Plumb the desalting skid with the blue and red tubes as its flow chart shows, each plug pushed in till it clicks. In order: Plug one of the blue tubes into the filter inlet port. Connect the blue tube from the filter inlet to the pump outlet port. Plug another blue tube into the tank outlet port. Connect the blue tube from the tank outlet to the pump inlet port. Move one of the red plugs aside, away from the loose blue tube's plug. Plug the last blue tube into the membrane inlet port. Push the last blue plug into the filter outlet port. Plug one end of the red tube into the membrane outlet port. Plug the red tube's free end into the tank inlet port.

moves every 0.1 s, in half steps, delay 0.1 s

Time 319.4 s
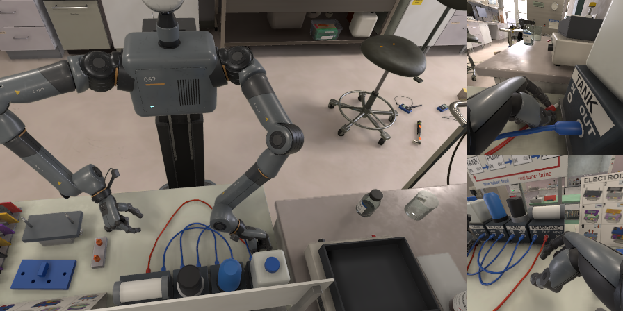C552 R431746368567574502503500400019t526520624i526572625m506540565r487538559e346645409 L543768347528573438409499458000t524465624i525437626m506460565r487462559e551667400

Lt500483494
Lt501482493
hold
hold
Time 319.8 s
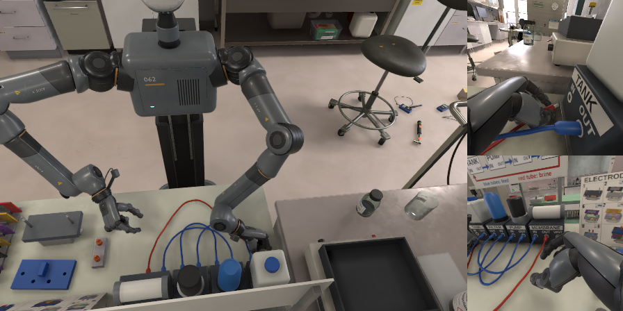C552 R431746368567574502503500400019t526520624i526572625m506540565r487538559e346645409 L543768347528573438409499458000t524462623i525435627m506460565r487462559e551667400

hold
L505500509
L510496517502498498500e504488499
L512492528502486498500
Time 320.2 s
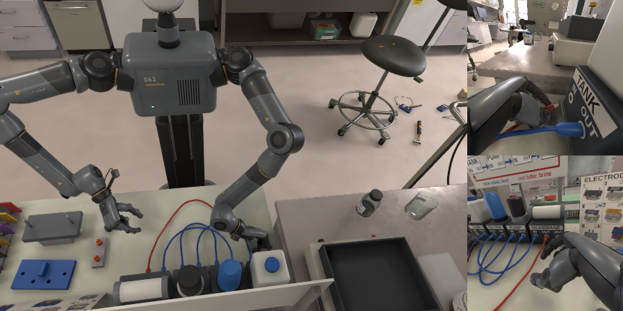C552 R431746368567574502503500400019t526520624i526572625m506540565r487538559e346645409 L544768348528574439410499457000t524461623i525435627m506460565r487462559e551667400

L510490534500472500500
L502494531500466500500
L499498522500464498500
L497500520502462498500
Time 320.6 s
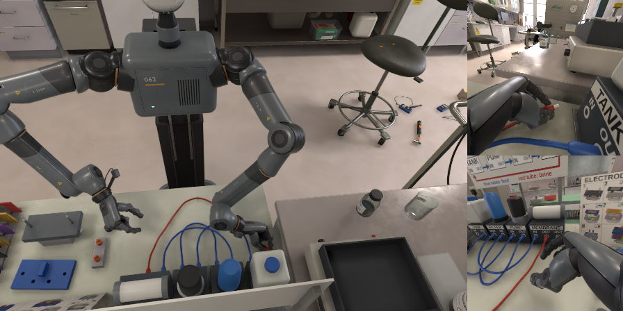C552 R431746368567574502503500400019t526520624i526572625m506540565r487538559e346645409 L546766354538574444418499443000t523460623i525435627m506460565r487462559e552667400

L499502520502462500500
L497504520500464500500
L497506520500466500500
L498506518500478500500
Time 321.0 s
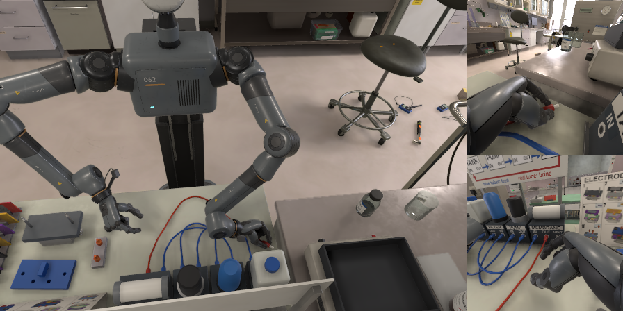C552 R431746368567574502503500400019t526520624i526572625m506540565r487538559e346645409 L546767359554574459440500420000t523460623i525435627m506460565r487462559e549671400

L498506514
L499504508500498500500
hold
hold
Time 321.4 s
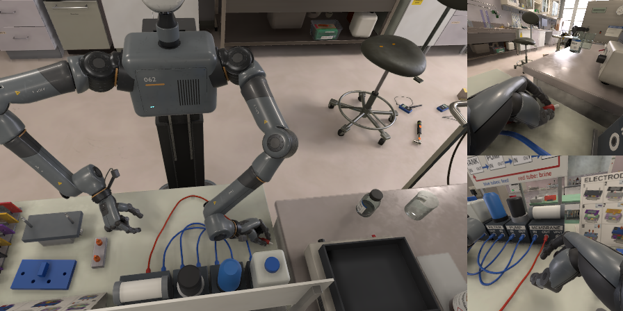C552 R431746368567574502503500400019t526520624i526572625m506540565r487538559e346645409 L546768362556574463445500416000t523460623i525435627m506460565r487462559e548673401

hold
Lt504520501i500495500
Lt509521500i501493500
Lt512523500i501491500
Lt501520499
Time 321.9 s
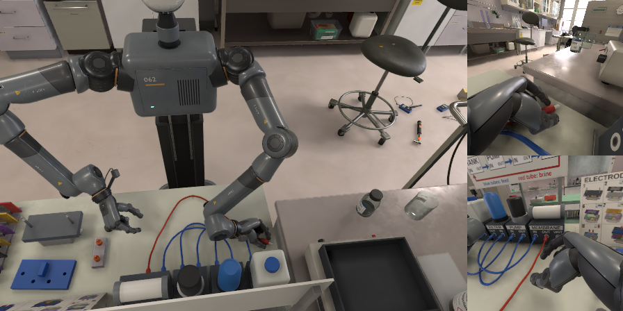C552 R431746368567574502503500400019t526520624i526572625m506540565r487538559e346645409 L546768362556574463446500416011t527473623i525432627m506460565r487462559e548673401

Lt495507501i500499500
Lt493498501i500502499
Lt496493501
Lt498494500i500501499
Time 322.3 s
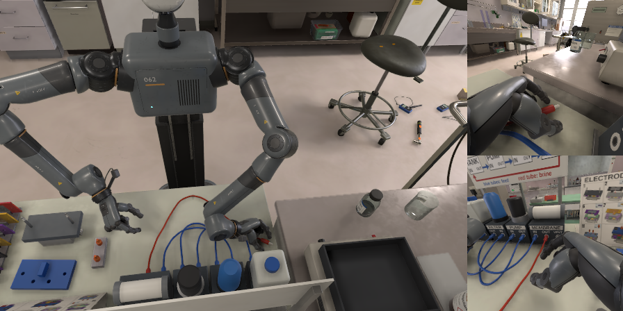C552 R431746368567574502503500400019t526520624i526572625m506540565r487538559e346645409 L546768362556574463445500416027t527487624i526427627m506460565r487462559e548673401

Lt499496500i500500499
hold
Lt500498500
hold
L500500500500498500500
L496500501500486500500
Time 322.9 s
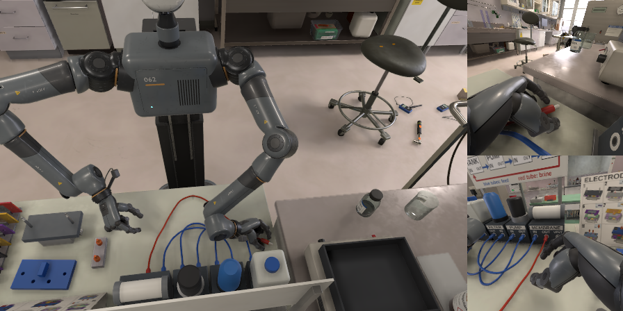C552 R431746368567574502503500400019t526520624i526572625m506540565r487538559e346645409 L546768362556574463445500416019t526480624i526428625m506460565r487462559e548673401

L491500505500476500500
L491502505502470498500
L491502505502472500500
L495502503500482500500
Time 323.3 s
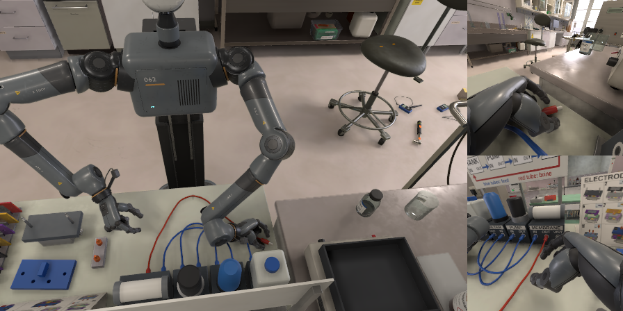C552 R431746368567574502503500400019t526520624i526572625m506540565r487538559e346645409 L545768363562574472459500409019t526480624i526428625m506460565r487462559e545675400

hold
Lt499499500
Lt498499500
Lt497499500
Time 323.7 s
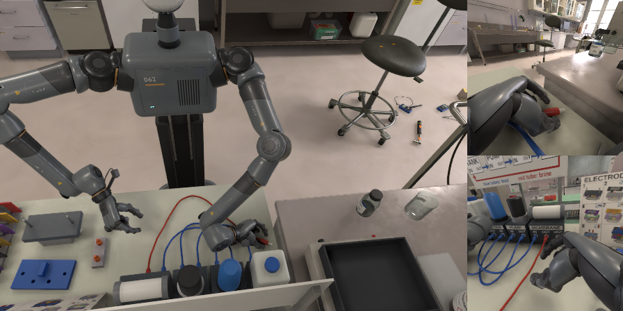C552 R431746368567574502503500400019t526520624i526572625m506540565r487538559e346645409 L544768363564574477466500406019t526480624i526428625m506460565r487462559e544677400

Lt497500500i500504500
Lt497495500i499507501
Lt495483500i499507500
Lt493483500i499509500
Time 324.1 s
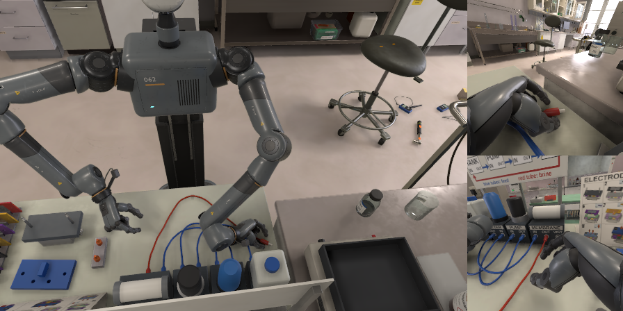C552 R431746368567574502503500400019t526520624i526572625m506540565r487538559e346645409 L544768363564574477466500406018t526480624i526430625m506460565r487462559e544676400

Lt492486500i499508499
Lt492493499
Lt494495499i500505499
Lt496496499i499507498
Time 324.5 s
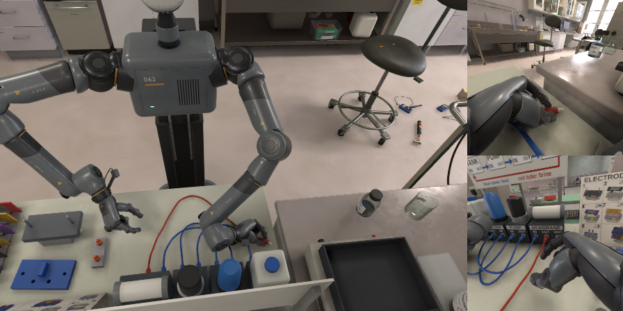C552 R431746368567574502503500400019t526520624i526572625m506540565r487538559e346645409 L544767363564573477466499406000t522467625i525440626m506460565r487462559e544676400

Lt499496499i499509497
Lt501496499i499509496
Lt503496499i499509496
Lt503496499
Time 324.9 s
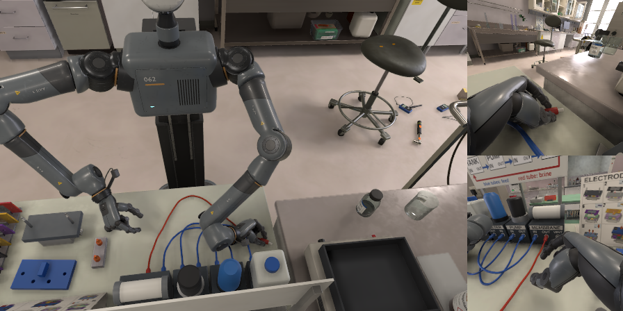C552 R431746368567574502503500400019t526520624i526572625m506540565r487538559e346645409 L544767363564573477466499406000t523467625i524442625m506460565r487462559e544676400

Lt503495499
L502504500t502495499i499507498
Lt501495499i499506499
L502500498498502502500t499494499i500505500
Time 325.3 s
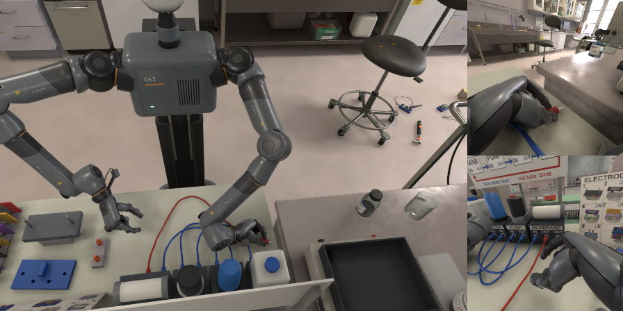C552 R431746368567574502503500400019t526520624i526572625m506540565r487538559e346645409 L544768363564574477466500406001t526469625i524443624m506460565r487462559e544676400

L503492496493502505500t498494499
L505484497487506508500t496494499i500504499
L507474495480514511500
L505470495478522513500
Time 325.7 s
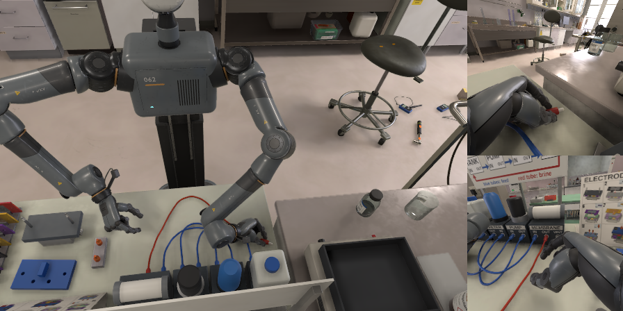C552 R431746368567574502503500400019t526520624i526572625m506540565r487538559e346645409 L544766363561574472464494407000t523468626i524443626m506460565r487462559e548673401

L505470493480526513500
L505478493484528512500
L505484491488532511500
L504486488490534511500e532466516
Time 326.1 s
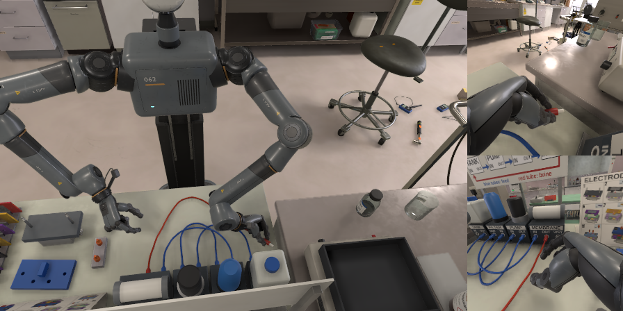C552 R431746368567574502503500400019t526520624i526572625m506540565r487538559e346645409 L545760361546574451449477417000t521468626i524443625m506460565r487462559e560665405

L505490491490534511500e528468516
L505492491493534509500e531474522
L505496493493534507500e527480522
L505496491495534507500e525480522
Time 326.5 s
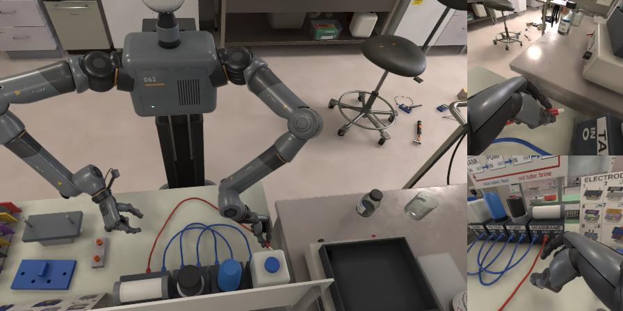C552 R431746368567574502503500400019t526520624i526572625m506540565r487538559e346645409 L545758358526573437432467434000t521468626i524443625m506460565r487462559e566658409

L505498491495536509500
L505500491497536510500
L505500491497536508500
L505500491497536508500
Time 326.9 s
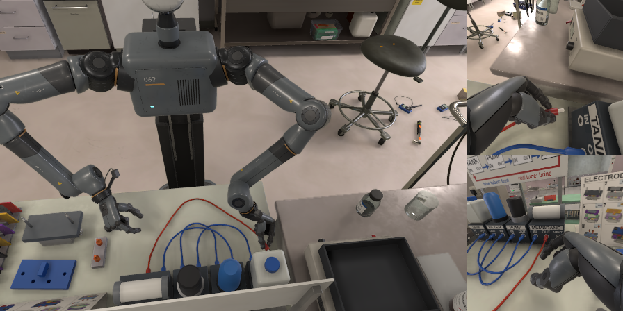C552 R431746368567574502503500400019t526520624i526572625m506540565r487538559e346645409 L545757356503572431419461455000t521468626i524443625m506460565r487462559e572654414

L507502493497536508500
L505502493499532506500
L505502495499526506500
L503500494499518504500
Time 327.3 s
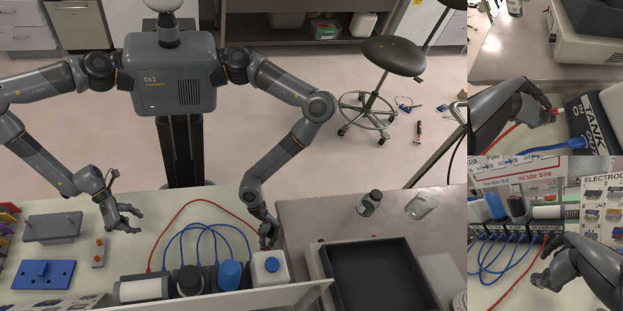C552 R431746368567574502503500400019t526520624i526572625m506540565r487538559e346645409 L545758354482571432413456478000t521468626i524443625m506460565r487462559e577651420

hold
hold
hold
hold
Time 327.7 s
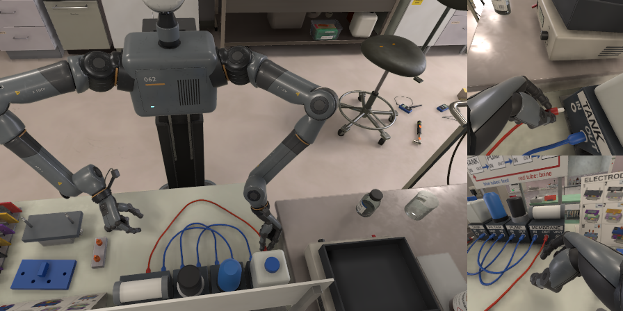C552 R431746368567574502503500400019t526520624i526572625m506540565r487538559e346645409 L545758353475570434412455485000t521468626i524443625m506460565r487462559e578650421

hold
L501496492506500501500
L502492484512502502500
L503490480514502502500
L500490482514500502500
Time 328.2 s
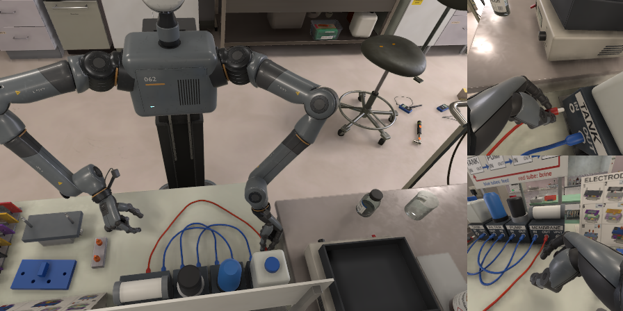C552 R431746368567574502503500400019t526520624i526572625m506540565r487538559e346645409 L545757352474573437412455484000t521468626i524443625m506460565r487462559e577648420

L500494484
L500498486
L502500488
L503498490
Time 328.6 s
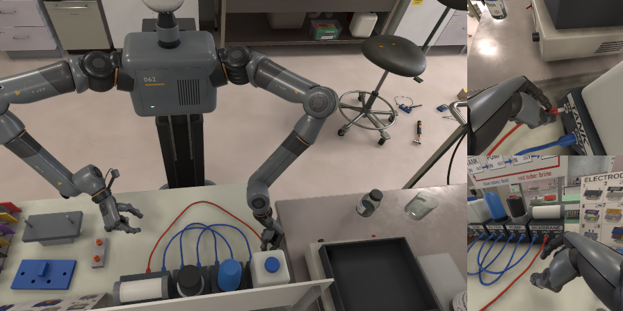C552 R431746368567574502503500400019t526520624i526572625m506540565r487538559e346645409 L545756348474577441413455481000t521468626i524443625m506460565r487462559e576646418

L503500494
L500500498
hold
hold
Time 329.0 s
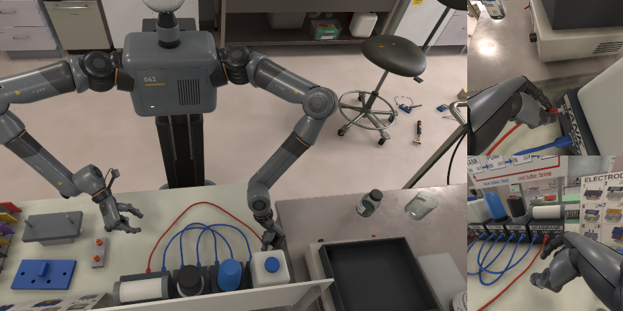C552 R431746368567574502503500400019t526520624i526572625m506540565r487538559e346645409 L546756347474577441413455481000t521468626i524443625m506460565r487462559e575646417

hold
L501500494
L501498490
L502498488
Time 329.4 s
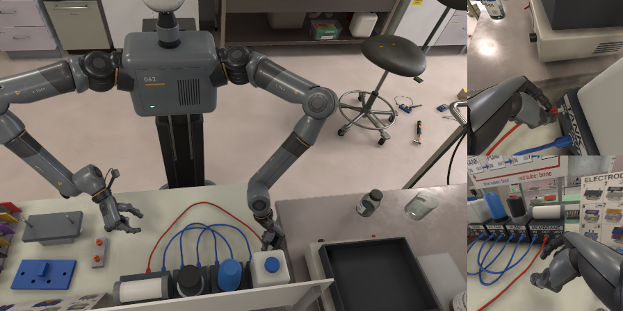C552 R431746368567574502503500400019t526520624i526572625m506540565r487538559e346645409 L546756347474577441413455481000t521468626i524443625m506460565r487462559e575646417

L502498488
hold
hold
hold
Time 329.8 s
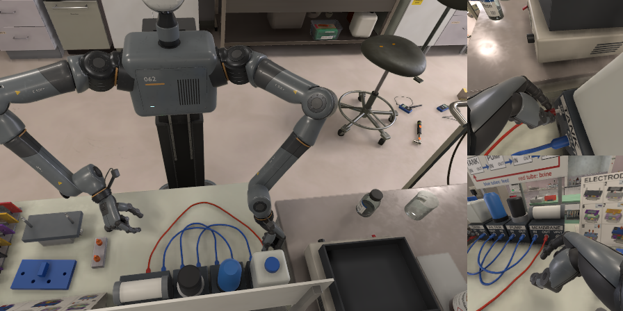C552 R431746368567574502503500400019t526520624i526572625m506540565r487538559e346645409 L546756345474577441412456481000t520467625i524443625m506460565r487462559e575646417

hold
L499502496
hold
L501504496
L501504494
